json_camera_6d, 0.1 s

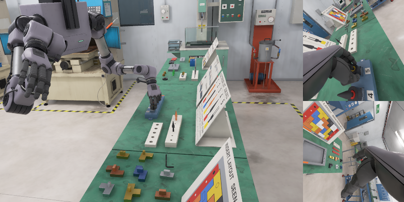R -336 -18 690, -23 96 -15, 68 5 -73, 96, tips 15 -12 123, 26 105 124, 5 106 125, -16 106 122, -40 102 103. L 6 33 1513, 5 92 38, -22 -36 91, 30, tips 15 -26 124, 23 -71 125, 5 -70 125, -11 -40 59, -27 -38 54. Base. Camera 666, -6 -92 -38
{"right": {"position": [-0.336, -0.018, 0.690], "rotation": [0.695, 0.273, 0.665, 0.680, 0.050, -0.732], "gripper": 0.096, "thumb": [0.015, -0.012, 0.123], "index": [0.026, 0.105, 0.124], "middle": [0.005, 0.106, 0.125], "ring": [-0.016, 0.106, 0.122], "little": [-0.040, 0.102, 0.103]}, "left": {"position": [0.006, 0.033, 1.513], "rotation": [-0.975, 0.132, -0.179, -0.215, -0.364, 0.906], "gripper": 0.030, "thumb": [0.015, -0.026, 0.124], "index": [0.023, -0.071, 0.125], "middle": [0.005, -0.070, 0.125], "ring": [-0.011, -0.040, 0.059], "little": [-0.027, -0.038, 0.054]}, "base": [0.000, 0.000, 0.000]}

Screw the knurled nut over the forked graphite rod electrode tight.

{"right": {"position": [-0.336, -0.019, 0.690], "rotation": [0.695, 0.274, 0.665, 0.680, 0.050, -0.732], "gripper": 0.096, "thumb": [0.015, -0.012, 0.123], "index": [0.026, 0.105, 0.124], "middle": [0.005, 0.106, 0.125], "ring": [-0.016, 0.106, 0.122], "little": [-0.040, 0.102, 0.103]}, "left": {"position": [0.005, 0.033, 1.512], "rotation": [-0.771, 0.281, -0.571, -0.634, -0.257, 0.729], "gripper": 0.034, "thumb": [0.015, -0.023, 0.124], "index": [0.023, -0.073, 0.125], "middle": [0.005, -0.072, 0.125], "ring": [-0.012, -0.040, 0.059], "little": [-0.027, -0.038, 0.054]}, "base": [0.000, 0.000, 0.000]}
